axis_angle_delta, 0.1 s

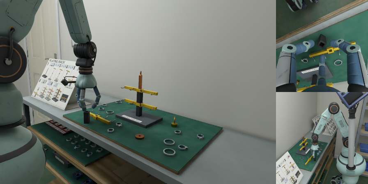R 315 87 93, 0 0 -100, 80 60 -1, 46, tips 0 -30 146, 27 15 147, -26 15 147. Base. Camera -156 -604 356, 75 62 -23, 64 -76 4

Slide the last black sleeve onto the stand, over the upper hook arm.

position: 0.0 0.0 -2.0; rotation: 0.35 -0.93 -0.06 0.1; gripper: 4.5; thumb: 0.0 0.0 0.0; index: 0.0 0.0 0.0; middle: -0.1 0.0 0.0
